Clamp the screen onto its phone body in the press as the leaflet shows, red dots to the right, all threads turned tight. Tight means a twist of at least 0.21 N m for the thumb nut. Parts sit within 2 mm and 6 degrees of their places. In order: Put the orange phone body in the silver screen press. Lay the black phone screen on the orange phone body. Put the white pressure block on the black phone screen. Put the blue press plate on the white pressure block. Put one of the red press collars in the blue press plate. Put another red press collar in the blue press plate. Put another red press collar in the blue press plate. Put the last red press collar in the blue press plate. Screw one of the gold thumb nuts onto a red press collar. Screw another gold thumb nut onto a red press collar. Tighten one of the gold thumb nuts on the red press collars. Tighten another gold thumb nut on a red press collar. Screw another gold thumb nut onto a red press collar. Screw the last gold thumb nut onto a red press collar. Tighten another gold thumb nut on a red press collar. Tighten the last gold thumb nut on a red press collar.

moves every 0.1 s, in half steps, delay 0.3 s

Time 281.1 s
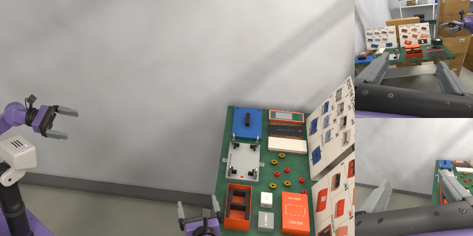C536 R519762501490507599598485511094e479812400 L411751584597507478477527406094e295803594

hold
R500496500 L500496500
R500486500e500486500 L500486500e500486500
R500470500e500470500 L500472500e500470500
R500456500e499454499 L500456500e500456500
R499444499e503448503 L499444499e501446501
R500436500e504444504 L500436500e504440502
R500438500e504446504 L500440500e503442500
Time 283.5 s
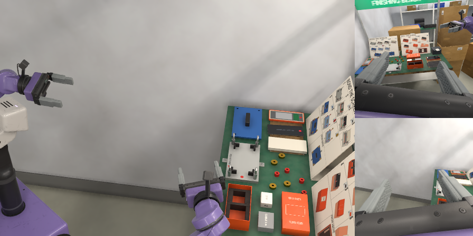C536 R519727501490507599598485511094e480778401 L411716584597507478477527406094e295768594

hold
hold
B502500500
B508500501
B517500502
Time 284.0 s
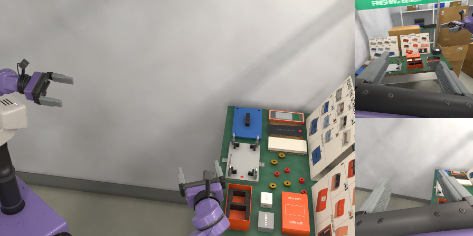C536 R519727501490507599598485511094e479777400 L411716584597507478477527406094e295768594

B526500504
B535500505
B542500506
B549500506
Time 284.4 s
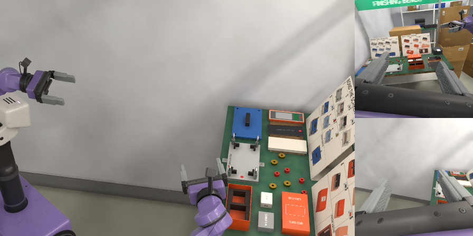C536 R522727505490507599598485511094e482777403 L414716587597507479477527406094e297768597

B555500507
B560501508
B565501509
R500500503 B568501508
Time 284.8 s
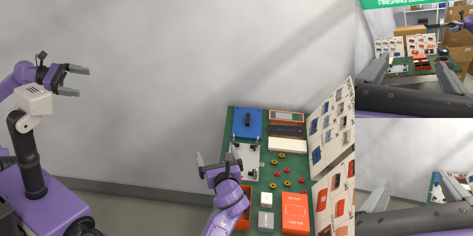C536 R534727521488507599598485513094e495777417 L425716601598507480479527406094e307768608

B571500507
B572501509
B573501510
B572501509
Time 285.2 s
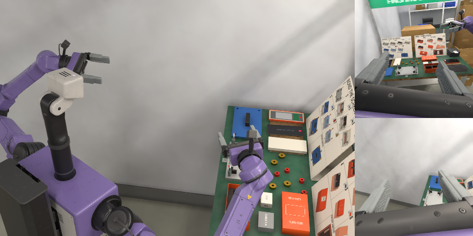C536 R553727546486507599598485515094e515777440 L441716623598507483481527405094e323768626

B570500507
B566501508
B562501509
B557501507
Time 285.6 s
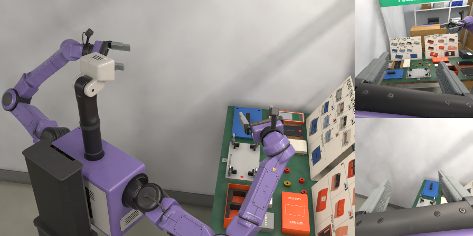C536 R572727573483507598597485518094e538777466 L459716647599507485484527405094e340768646

B552500505
B545500505
B538500505
B530500504
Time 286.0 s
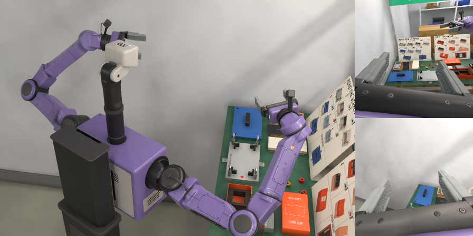C536 R588727596480507598597486520094e557777489 L473716668599507488486526405094e354768665

B521500503
B513500502
B505500500
B502500492
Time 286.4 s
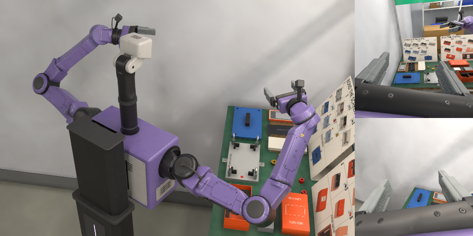C536 R597727610479507598597486522094e568777504 L481716680599507489487526404094e364768677

B502500481
R500500497 B504500468
B506500457
L504500499 B508500446
